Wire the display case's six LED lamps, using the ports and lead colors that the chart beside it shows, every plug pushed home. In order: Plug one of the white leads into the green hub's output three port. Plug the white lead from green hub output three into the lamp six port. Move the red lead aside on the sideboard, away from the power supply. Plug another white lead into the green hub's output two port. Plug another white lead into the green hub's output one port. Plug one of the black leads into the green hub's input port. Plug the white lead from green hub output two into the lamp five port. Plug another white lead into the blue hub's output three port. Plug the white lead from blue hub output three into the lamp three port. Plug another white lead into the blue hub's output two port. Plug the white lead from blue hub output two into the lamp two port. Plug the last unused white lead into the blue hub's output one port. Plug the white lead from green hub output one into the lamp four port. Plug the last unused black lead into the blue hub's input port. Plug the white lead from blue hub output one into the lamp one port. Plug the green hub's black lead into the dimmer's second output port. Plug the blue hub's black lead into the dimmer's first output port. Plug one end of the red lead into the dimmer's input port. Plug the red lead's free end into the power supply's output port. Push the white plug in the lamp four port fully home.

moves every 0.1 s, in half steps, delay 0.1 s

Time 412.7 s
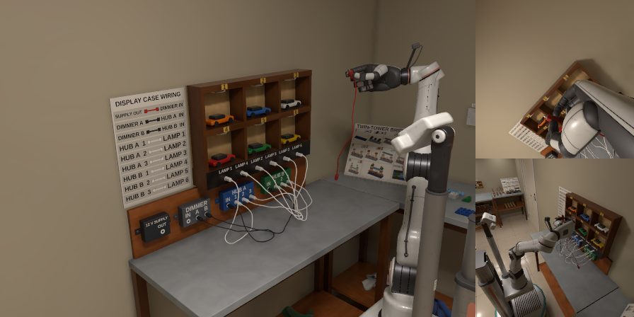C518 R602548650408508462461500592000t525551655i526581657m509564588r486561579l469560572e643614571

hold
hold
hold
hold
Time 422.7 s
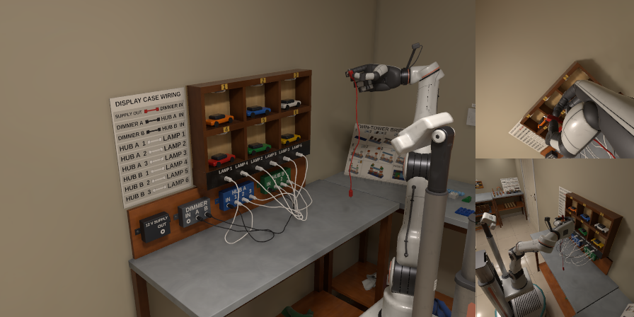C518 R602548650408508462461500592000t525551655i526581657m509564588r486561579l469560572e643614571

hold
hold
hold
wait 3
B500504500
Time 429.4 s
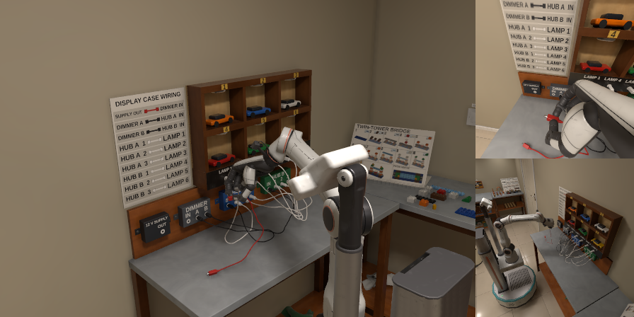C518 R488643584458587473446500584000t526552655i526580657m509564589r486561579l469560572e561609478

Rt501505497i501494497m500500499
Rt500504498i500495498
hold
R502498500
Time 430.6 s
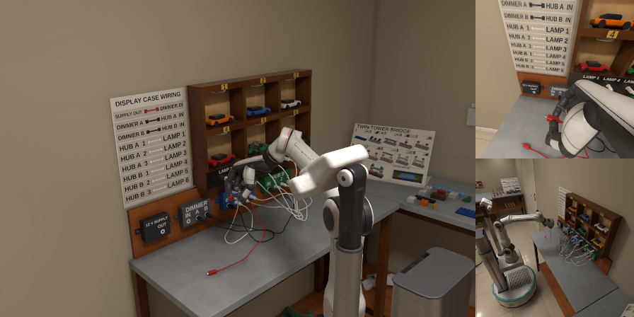C518 R488644584459587473449503586000t525551654i526580657m509564589r486561579l469560572e561609478

R482524509493530479500t502510496i502490495
R480528509492534477500t501512495i502489494
R478528510495536479500t502514494i503487493
R478530510499536480500t502515493i503486492
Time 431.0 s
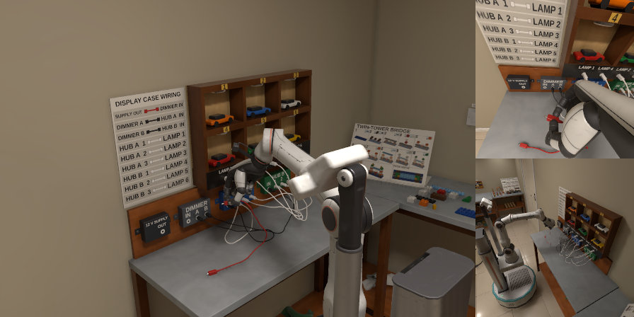C518 R484650587467591475472515595000t525552654i526580657m509564589r486561579l469560572e561609480

R478530510503536481500t502517492i503484491
R477532508506538482500
R475532508508538484500
R475534508511538485500
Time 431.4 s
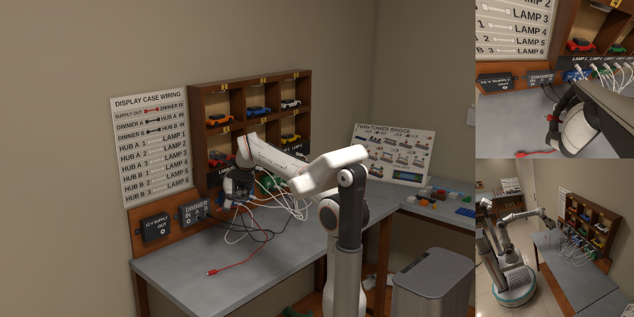C518 R479657589474595486502515599000t525552654i526580657m509564589r486561579l469560572e559609483

R476536510515538486500
R474536511519538487500
R472538511521538486500
R470542512526538487500
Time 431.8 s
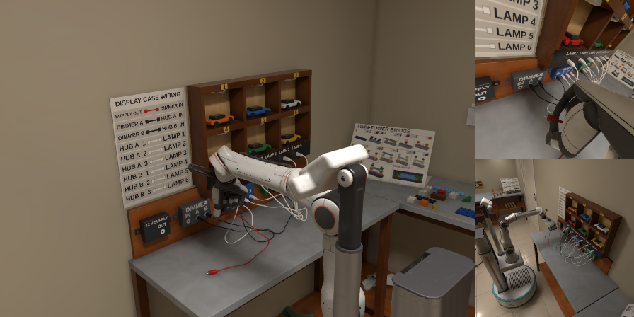C518 R474665593481598505532502595000t525552654i526580657m509564589r486561579l469560572e554610487

R468544514531538490500
R466548519535538493500
R461550526540536494500
R454554538542532494500
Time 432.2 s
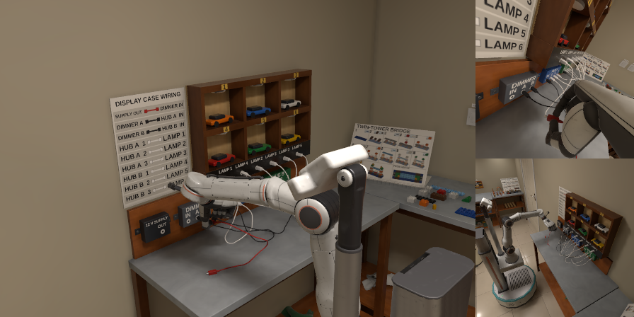C518 R467674598492594532557478579000t525552654i526580657m509564589r486561579l469560572e541613493

R447554550540530496500
R447542559529522499500
R449524560516512500500
R461506551
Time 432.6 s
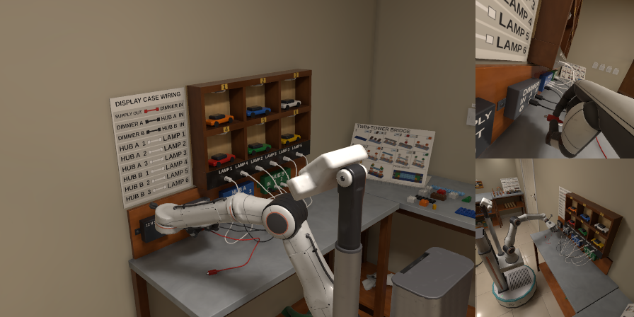C518 R455683610502583555570459559000t525552654i526580657m509564589r486561579l469560572e520623504

R472500538
R488498519499498502500
R500498506
Rt502516492m500500499
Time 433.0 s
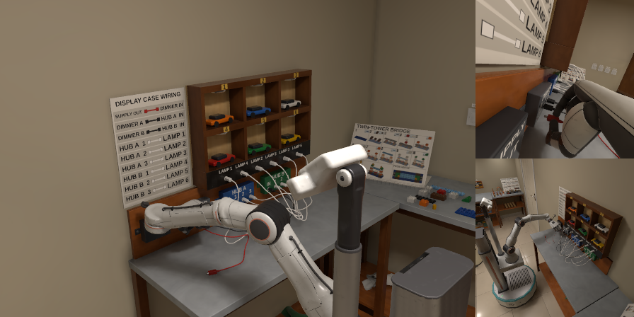C518 R449683617502583556571459558000t525552654i526580657m509564589r486561579l469560572e516627507

Rt502511495i502489494
Rt501507497i501492496m500501499
hold
hold
R504498499
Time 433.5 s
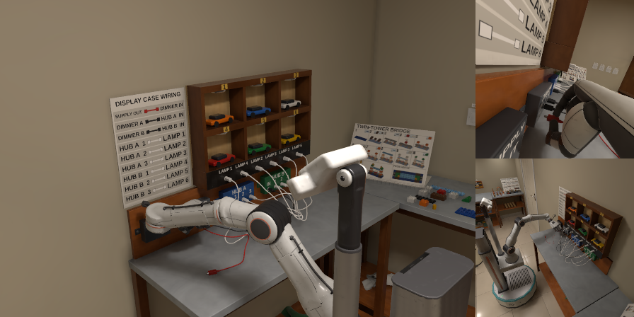C518 R450683617502583556571459558000t525552654i526580657m509565588r486561579l469560572e516626507

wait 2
R500498506502498500500
R495500512
R494500510
R497500505
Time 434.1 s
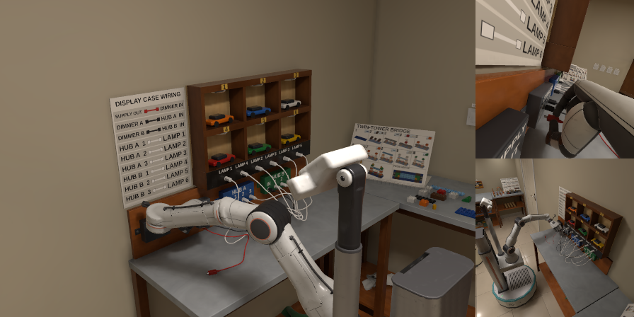C518 R448683619501583556570459558000t525552654i526580657m509565588r486561579l469560572e515627508

R499498504
R497498505
R495498505
R497498505
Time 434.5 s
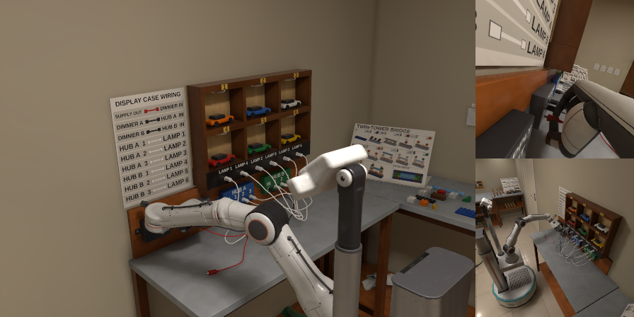C518 R447683620501583556570459558000t525552654i526580657m509565588r486561579l469560572e514628509

Rt502508497m500499501
Rt502510496i502490495
Rt502512495i502488494
Rt503513494i503487493
R500498502t503516492i503485491
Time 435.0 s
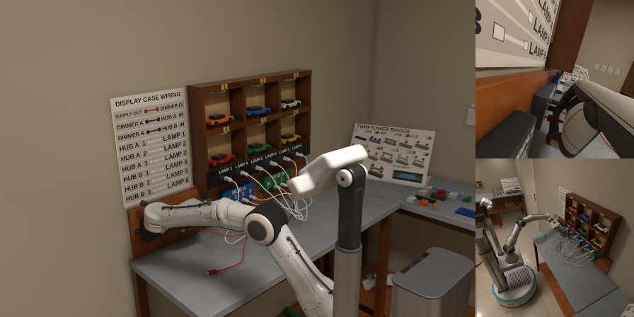C518 R447683620501582557570459558000t525552654i526580657m509564589r486561579l469560572e514628509

R499500502t503517492i503484491
R495500505
R493500506
R494500508
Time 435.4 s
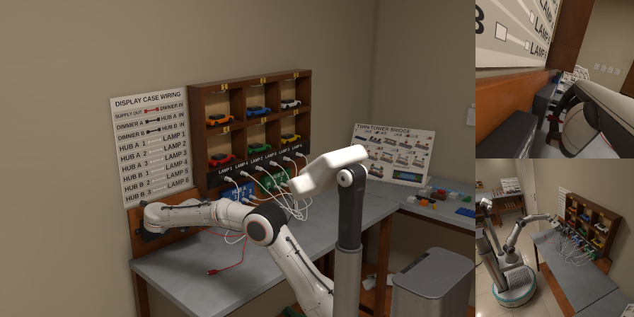C518 R446684621501582557570459558000t524552654i526581657m509564589r486561579l469560572e513629509

hold
hold
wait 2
R493502506
R492502508
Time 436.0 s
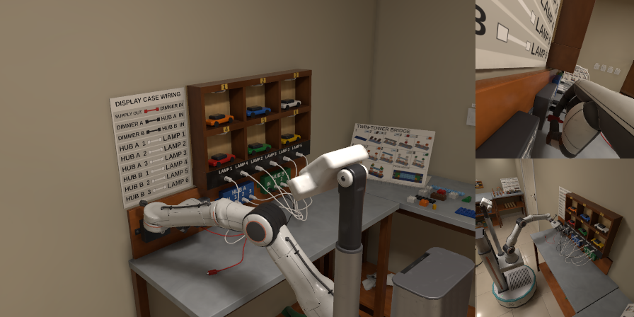C518 R446683621501582557570459558000t524552654i526581657m509564589r486561579l469560572e513629510

R492500508
R494502508500500500500
hold
R495500505
